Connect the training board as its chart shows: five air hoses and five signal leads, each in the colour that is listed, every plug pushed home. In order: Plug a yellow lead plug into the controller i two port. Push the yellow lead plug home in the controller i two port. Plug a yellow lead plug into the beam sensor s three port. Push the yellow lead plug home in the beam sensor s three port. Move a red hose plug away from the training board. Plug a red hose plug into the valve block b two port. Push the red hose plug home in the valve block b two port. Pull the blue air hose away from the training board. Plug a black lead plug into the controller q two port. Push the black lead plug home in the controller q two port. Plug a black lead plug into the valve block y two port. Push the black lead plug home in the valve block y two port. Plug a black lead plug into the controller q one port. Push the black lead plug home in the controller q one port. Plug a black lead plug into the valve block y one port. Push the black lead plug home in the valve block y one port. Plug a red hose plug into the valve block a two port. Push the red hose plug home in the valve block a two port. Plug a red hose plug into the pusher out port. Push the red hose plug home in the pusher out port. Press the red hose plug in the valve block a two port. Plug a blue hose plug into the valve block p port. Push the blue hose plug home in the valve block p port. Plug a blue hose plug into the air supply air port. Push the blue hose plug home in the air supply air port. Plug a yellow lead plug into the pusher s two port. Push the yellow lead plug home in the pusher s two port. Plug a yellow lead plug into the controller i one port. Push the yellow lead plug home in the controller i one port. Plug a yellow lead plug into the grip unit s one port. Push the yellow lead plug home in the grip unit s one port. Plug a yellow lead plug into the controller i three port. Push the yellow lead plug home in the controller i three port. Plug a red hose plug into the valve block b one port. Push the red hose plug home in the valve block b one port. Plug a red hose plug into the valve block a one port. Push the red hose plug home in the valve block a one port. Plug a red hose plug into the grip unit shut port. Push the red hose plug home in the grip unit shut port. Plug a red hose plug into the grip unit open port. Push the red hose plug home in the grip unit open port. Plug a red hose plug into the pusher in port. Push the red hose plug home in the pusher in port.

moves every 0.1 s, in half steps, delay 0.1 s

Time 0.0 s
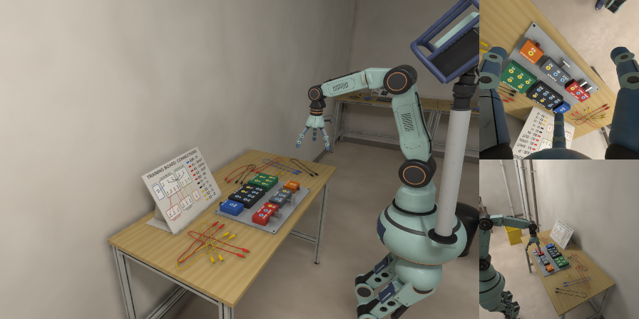C523 R590630600500600500472500404142t500418647i571541647m429541647e654545545

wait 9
Rt500501500i499500500m501500500
Rt500512500i490494500m510494500
hold
Rt500510499i491495499m509495499
Rt500507499i491495499m509495499
Rt500506500i490495500m510495500
Rt500505500i490494500m510494500
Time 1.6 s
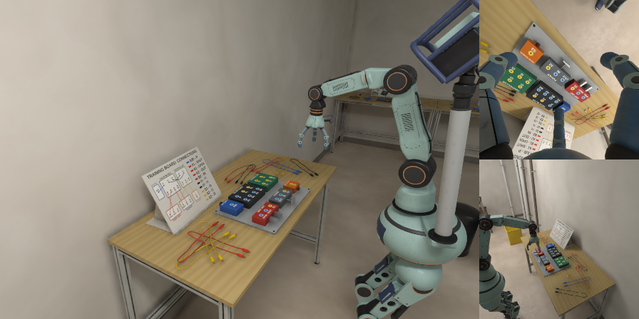C523 R590630600500600500472500404115t500434646i556533646m444533646e654545545

Rt500506500i489494500m511494500
Rt500507500i490494500m510494500
Rt500508500i490494500m510494500
Rt500508500i490494496m510494496
Rt500509500i490494492m510494492
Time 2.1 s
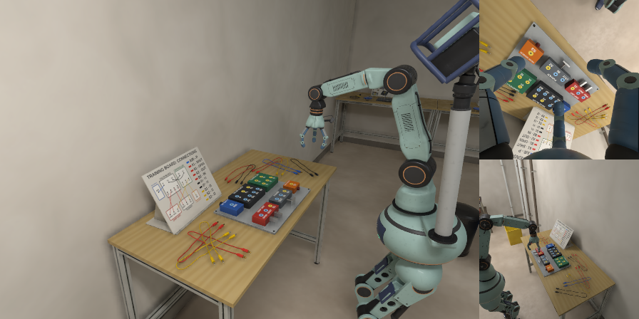C523 R590630600500600500472500404085t500444647i541524646m459524646e654545545

Rt500509500i488493487m512493487
Rt500510498i490494490m510494490
Rt500512493i490494494m510494494
Rt500512489i491495498m509495498
Rt500512489i495497499m505497499
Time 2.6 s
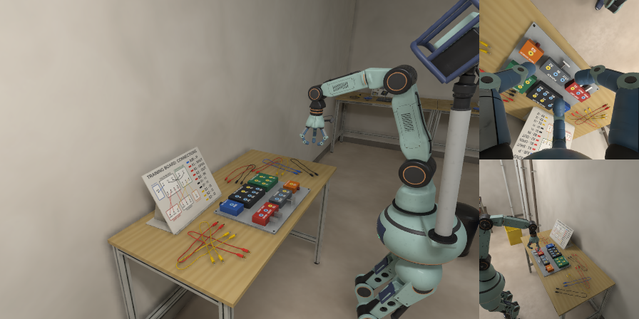C523 R590630600500600500472500404048t500461642i524514633m476514633e654545545

Rt500510493i495497500m505497500
Rt500508497i496497500m504497500
Rt500506499
Rt500505500
Rt500504500i499500500m501500500
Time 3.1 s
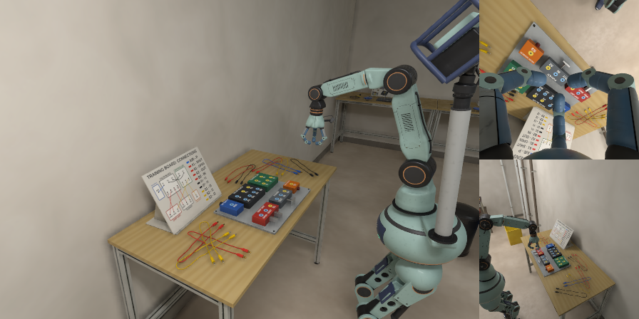C523 R590630600500600500472500404027t500475633i517510633m483510633e654545545

Rt500503499i498499499m502499499
Rt500505497i494497496m506497496
Rt500502499i498499499m502499499
Rt500504498i495497497m505497497
Rt500501501i503502502m497502502
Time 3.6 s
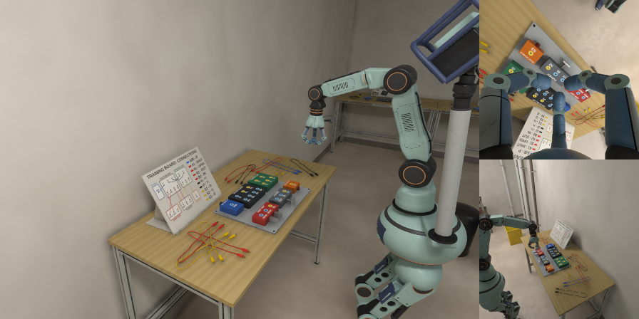C523 R590630600500600500472500404017t500480631i513507631m487507631e654545545

hold
hold
hold
Rt500500501 B501498499
B504494497
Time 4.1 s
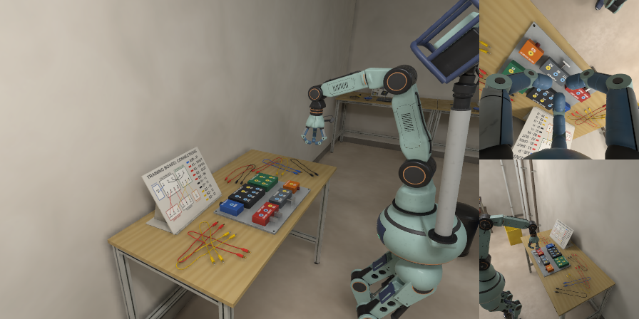C523 R590630600500600500471500404021t500481632i516509632m484509632e654545546

B507489494
B509484492
B511481491
B513478489
B515474487
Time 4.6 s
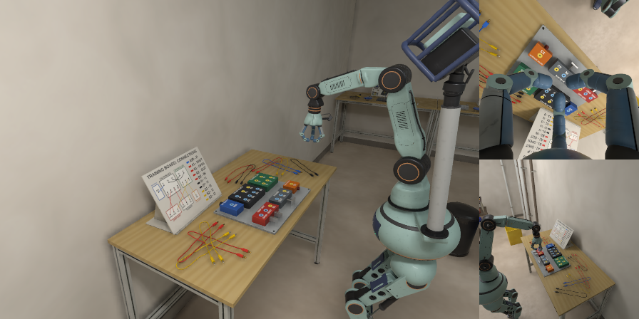C523 R589630610500600500469500405021t500481633i516509632m484509632e652545553

B517471485
B519469484
B520467483
B520464483
B521462481
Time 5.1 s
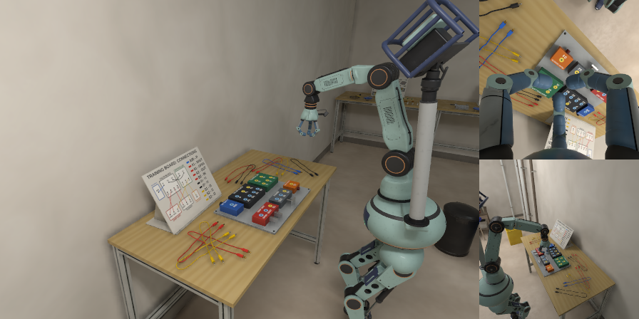C523 R590630637500600500463500407021t500481633i516509632m484509632e649545577

B522462481
B522462481
B522462481
B522462481
B521463481
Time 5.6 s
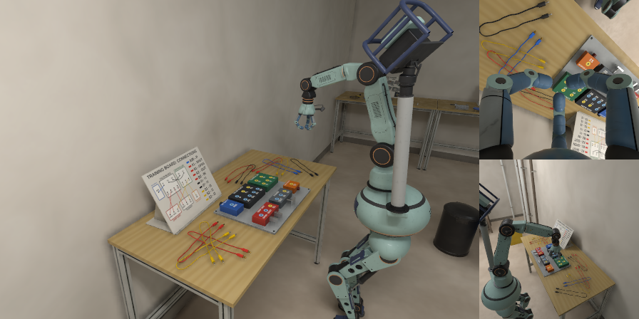C523 R593630664500600500457500410021t500481633i516509632m484509632e648545597

B521464482
B520467483
B518470485
B516472486
B514475487
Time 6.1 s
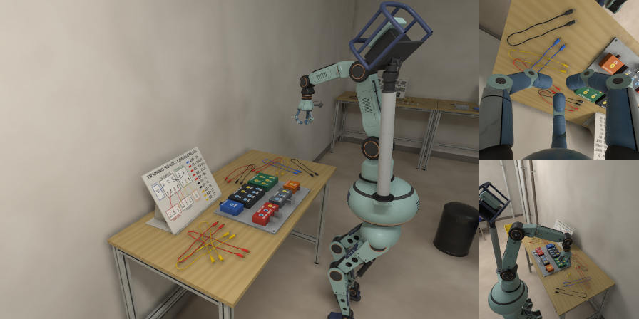C523 R597630691500600500451500413021t500481633i516509632m484509632e647545624

B512478489
B510482491
B508487493
B506491495
B503495498
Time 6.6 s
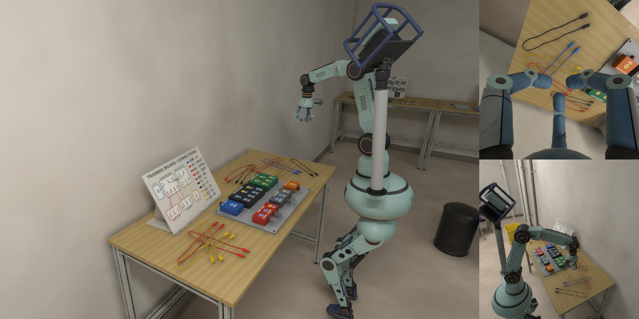C523 R600630704500600500448500415021t500481633i516509632m484509632e648545634

hold
hold
hold
hold
hold
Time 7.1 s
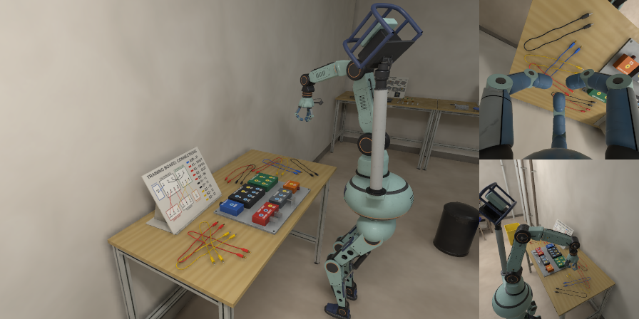C523 R600630704500600500448500415021t500481633i516509632m484509632e648545635

hold
hold
R498500500496518501500
R496500499492538501500
R490500499490552501500
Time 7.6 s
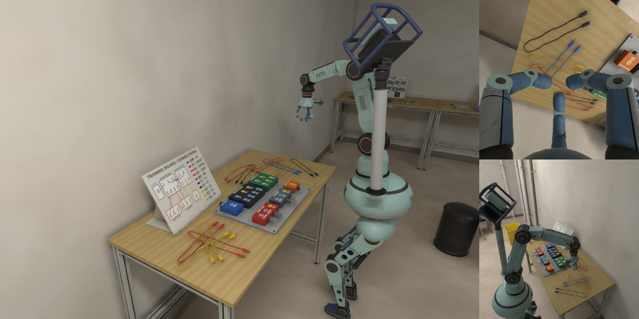C523 R600630704499600497437497422021t500481633i516509632m484509632e648545636

R482500496486564500500
R477500491484570498500
R471500490482572496500
R463500487481576493500
R458502484481576491500
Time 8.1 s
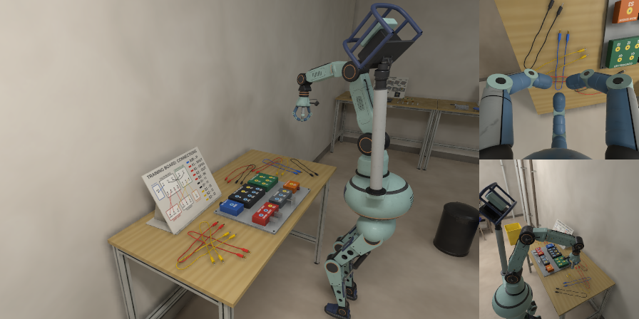C523 R594630702497599485405492471022t500481633i516509632m484509632e645547641

R456502484481574489500
R454502484479574489500
R450502481478574485500
R450506481478572483500
R452520481478572481500
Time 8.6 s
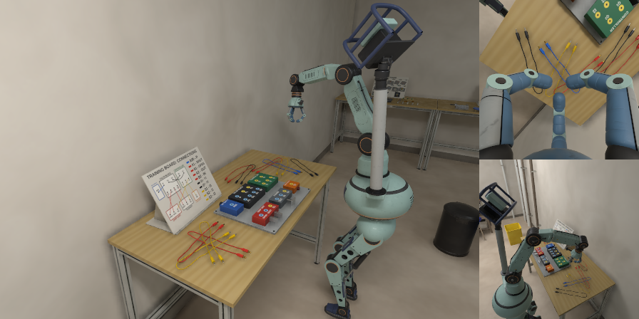C523 R581630696493595471408506539022t500481633i516509632m484509632e638552647

R452540481477572479500
R454566484477570477500
R457588486477570477500
R465602487479564477500
R471614488479558475500
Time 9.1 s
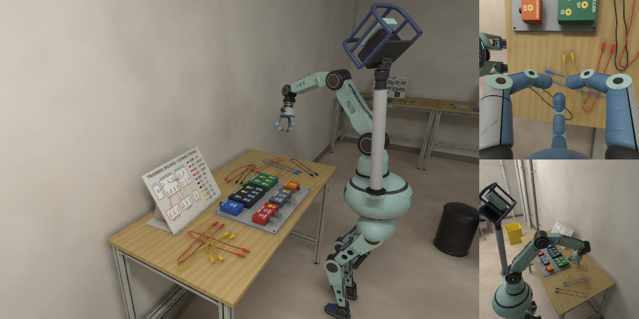C523 R568650691489589455460537584022t500481633i516509632m484509632e627563657

R479616491481550477500
R482622496483546478500
R488622496487542480500
R492614497488536482500
R496592497492526487500
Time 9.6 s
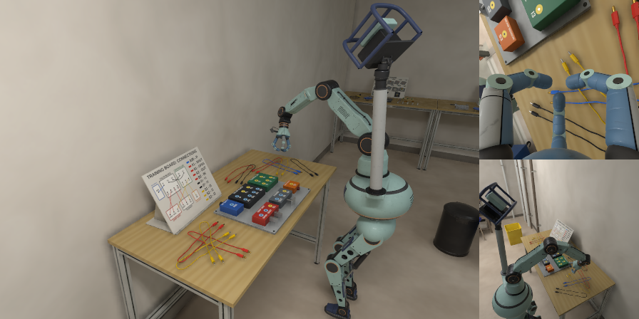C523 R563681689487583446505555584022t500481633i516509632m484509632e618580668

R498566502495518491500
R500570500495514493500
R500580500495512493500
R500554500499508496500
R500518500
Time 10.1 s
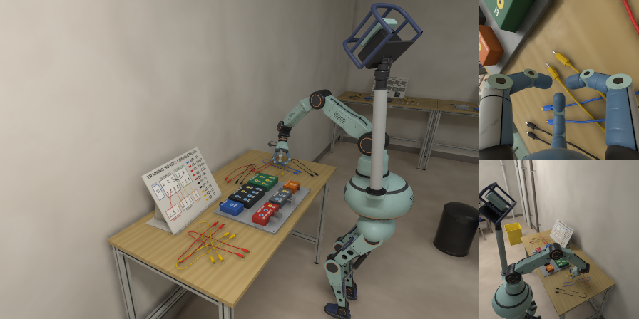C523 R563700689486582444520558579022t500481633i516509632m484509632e614591674

hold
hold
R491504493502498500500
R484510482504498499500
R481516475504498499500
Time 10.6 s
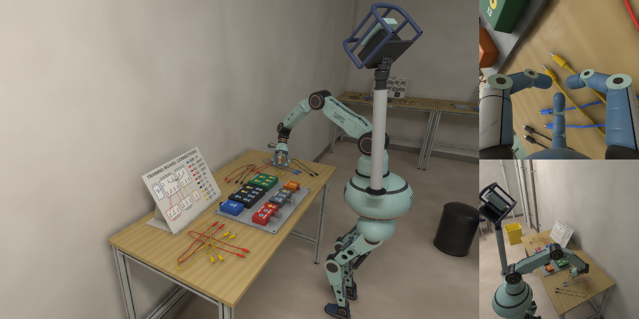C523 R561701687487583446520556581022t500481633i516509632m484509632e612591673

R481518475506496499500
R485524478506496499500
R487526478506496499500
R492520487
R495514493
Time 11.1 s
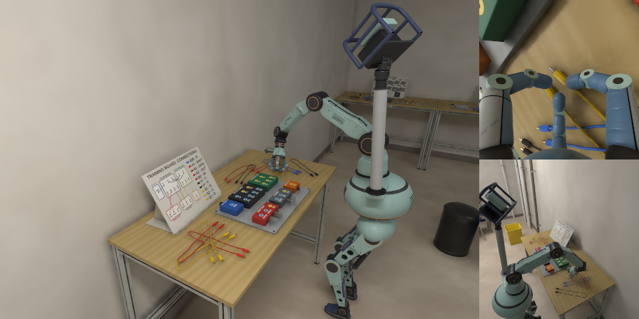C523 R558707682489585449518552584022t500481633i516509632m484509632e609592670

R499514496
R499516496
hold
hold
hold
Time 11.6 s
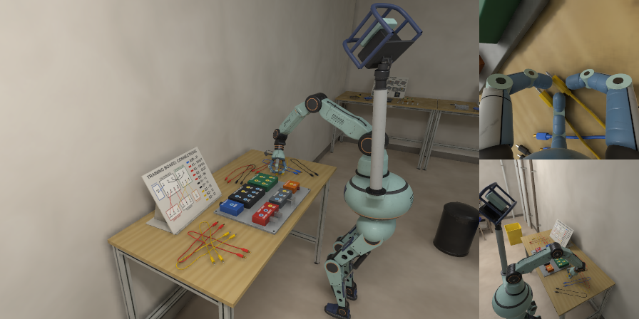C523 R557710681489585449518552584022t500481633i516509632m484509632e608594670

R500502500
hold
hold
R500500502t500505499i496498500m504498500
hold
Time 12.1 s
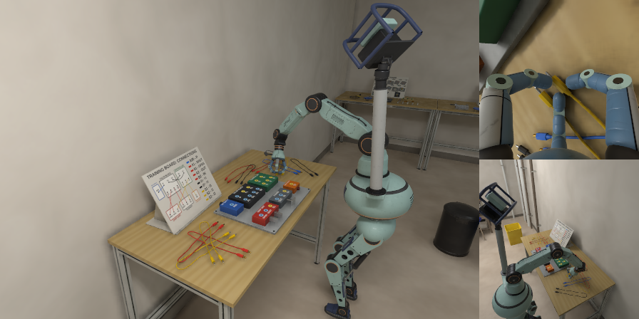C523 R557710681489586449518552584020t500482633i516509632m484509632e607595670

R500502502t500505500i496498500m504498500
R500504500t500501500i498499500m502499500
Rt500501499i497498498m503498498
R500502500t500502498i495497497m505497497
R500502500t500503498m506497496
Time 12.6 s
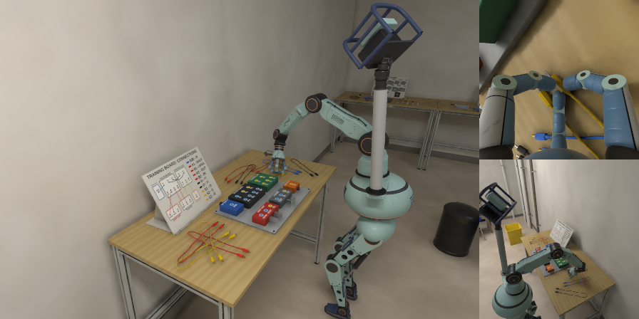C523 R557711681489585449518552584012t500487631i513507632m487507632e607595670

Rt500503499i494497496
Rt500503499i493497496m507497496
R500500500t500503499i492497495m508497495
R500492500
R500482500m508497495
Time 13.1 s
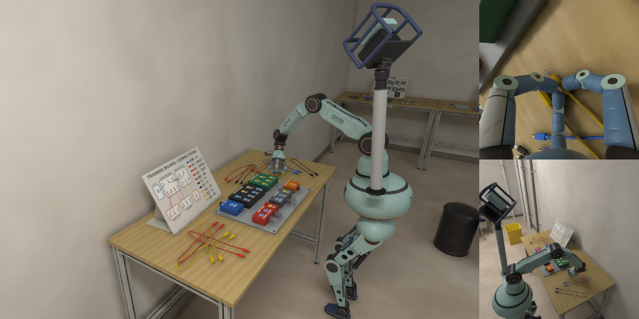C523 R557710681489585449518552584009t500490630i513506632m487506632e608595670

R500468500i492497495
R500458500
R500450500
R500452498
R500460500
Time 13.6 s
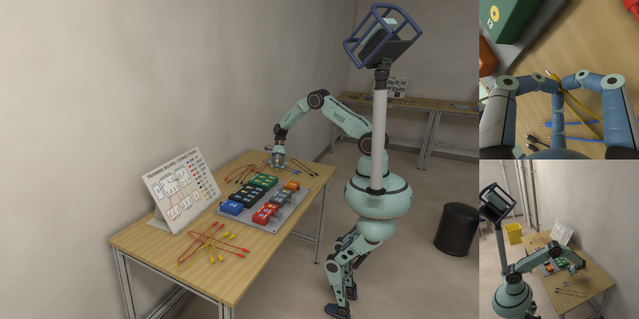C523 R557699681489586449518552584008t500490629i513505632m487505632e610587668

R500472500
R500486500
hold
hold
hold
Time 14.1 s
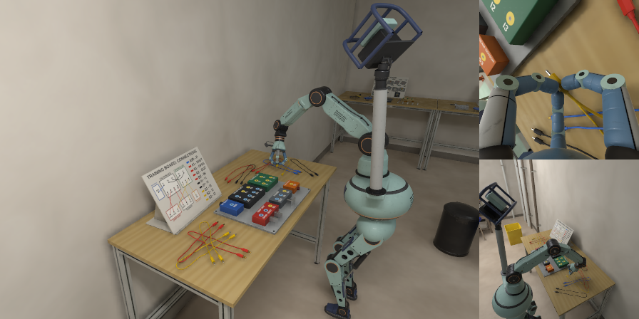C523 R557695681489586449518552584008t500490629i513505632m488505632e611585667

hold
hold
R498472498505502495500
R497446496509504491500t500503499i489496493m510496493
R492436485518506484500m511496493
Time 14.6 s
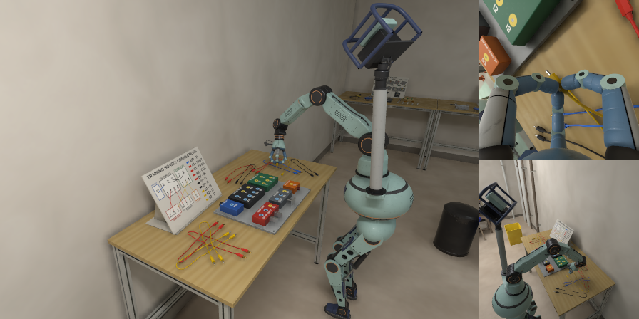C523 R557689681491587452521548585008t500491629i512505632m488505632e612581664

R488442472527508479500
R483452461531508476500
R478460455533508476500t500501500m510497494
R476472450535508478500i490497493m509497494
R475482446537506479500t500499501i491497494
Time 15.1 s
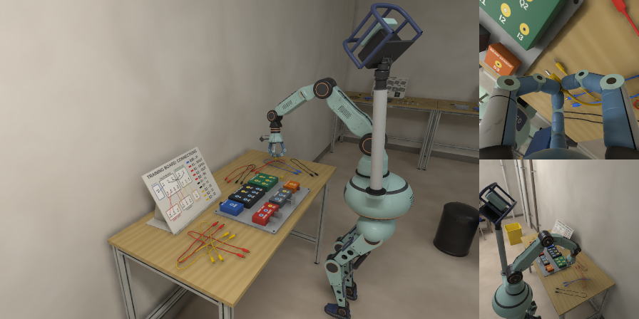C523 R553678672507598479534517592007t500492629i512505633m488504632e611569647

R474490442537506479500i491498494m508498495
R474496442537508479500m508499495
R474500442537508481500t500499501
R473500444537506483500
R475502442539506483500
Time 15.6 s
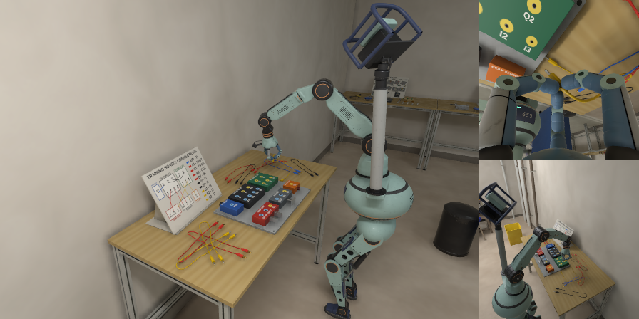C523 R546676657525596512540478589007t500491629i512505633m488504632e603571632

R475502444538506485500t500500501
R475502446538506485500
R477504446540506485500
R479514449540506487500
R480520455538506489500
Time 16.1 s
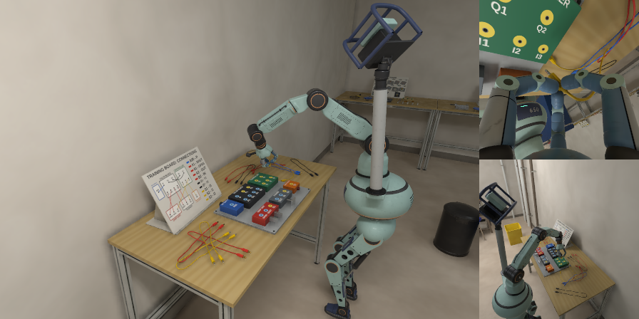C523 R541677645538583541540446574008t500491630i512505633m488504632e594579620

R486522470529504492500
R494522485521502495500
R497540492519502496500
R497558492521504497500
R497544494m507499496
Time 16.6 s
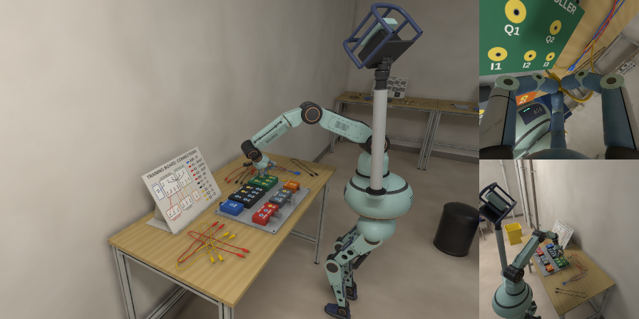C523 R538686639545568559539426556008t500491630i513505633m488504632e583598609

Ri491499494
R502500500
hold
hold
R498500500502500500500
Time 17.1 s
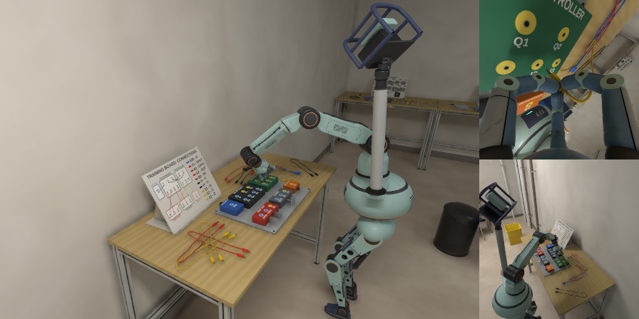C523 R538688638545567559539426554008t500491630i512505632m487504633e582599609

R500500500m508500495
R500500500500500500500
R500502498
R501506496498500500500
R501510492496500499500
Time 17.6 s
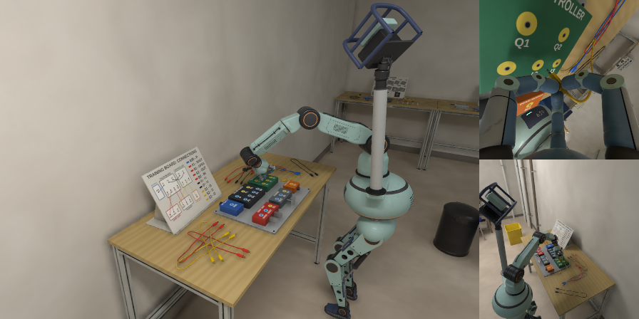C523 R538689638545567559539425554008t500491630i512505632m487504633e582600609

R501510494496500499500m509500495
R500510498
R500510500498500500500
R500508500
R500508500
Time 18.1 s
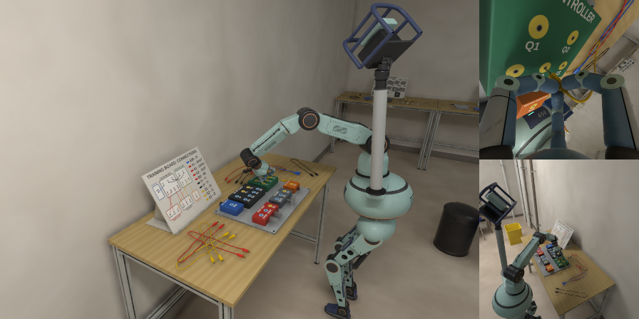C523 R538692637545568558538427556008t500491630i512505633m487505633e582601609

R500506500
hold
hold
R500502500491500507500
R500502500484500514500t500503498i487495491m513496491
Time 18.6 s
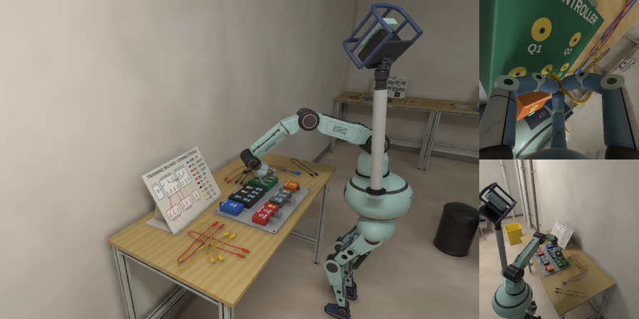C523 R538693637544570556540429558008t500491630i512506632m488506633e582600609

R502500500480500515500t500507495i483493486m517493486
R500500500480500515500t500504498i487495491m513495491
R498504500487500510500t500502500
R498508500
R500512500t500501500i487495490m514494490
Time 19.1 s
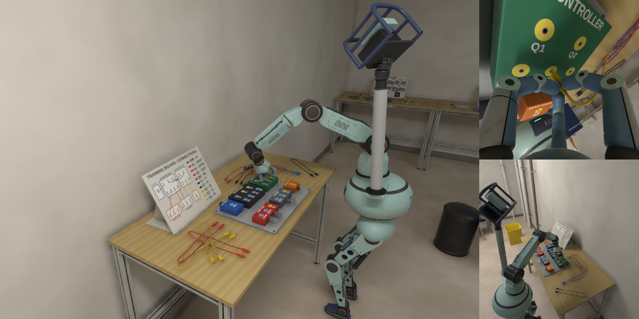C523 R538693637536581546546442567007t500493629i512506632m488506633e586592613

R500512500t500502499i485494489m515494489
Rt500503499i484493488m516493488
Ri484493487m517492486
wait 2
Rt500501499i491496494m509496494
R500504500t500501500i499500500m501500500
Rt500498500i502501500m498501500
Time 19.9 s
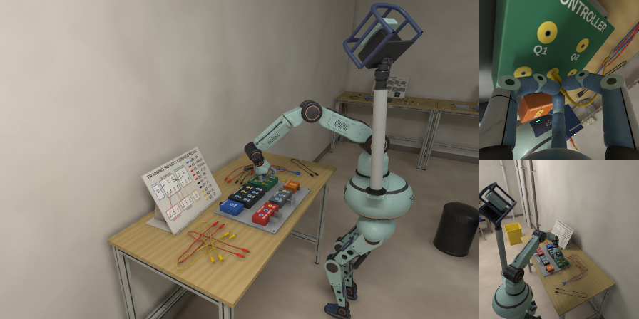C523 R538694637536581546547442567007t500493628i512506632m488506633e585592613

Rt500495500i504502500m496502500
Rt500492502i505503500m495503500
Rt500492503
Rt500494503i502502500m499501500
Rt500496502i500501500
